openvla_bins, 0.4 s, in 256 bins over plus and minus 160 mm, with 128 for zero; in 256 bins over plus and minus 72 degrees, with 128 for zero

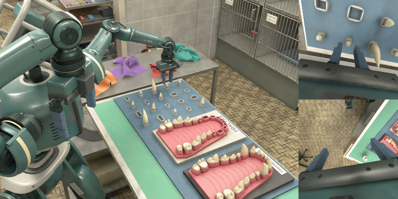R -163 39 711, 1 82 57, 35 -53 77, 110. L 96 -100 1644, 1 82 57, -90 26 -36, 30. Base. Camera 910, -1 -82 -57

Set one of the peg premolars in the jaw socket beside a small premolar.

128 128 128 128 128 128 255 128 140 136 128 128 127 71 128 128 128
